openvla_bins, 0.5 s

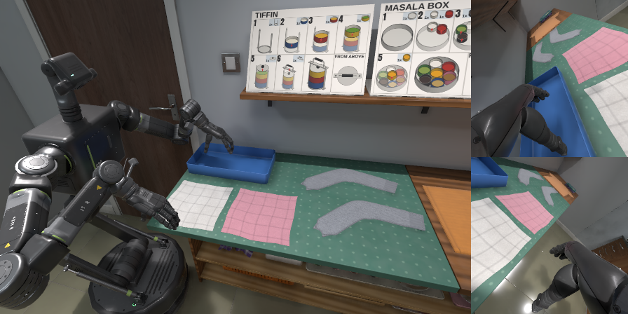R -248 206 816, 7 83 55, 99 2 -15, 96, tips 15 -12 123, 21 106 124, 4 106 125, -13 107 122, -28 104 102. L -79 -28 1134, 7 83 55, -99 -2 15, 96, tips 15 12 123, 21 -106 124, 4 -106 125, -12 -107 122, -28 -104 102. Base. Camera 1509, -7 -83 -55

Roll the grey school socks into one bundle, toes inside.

128 129 127 128 128 128 255 128 128 128 128 128 128 128 128 128 128 128 128 128 128 128 128 128 127 128 128 128 255 128 128 128 128 128 128 128 128 128 128 128 128 128 128 128 140 56 160
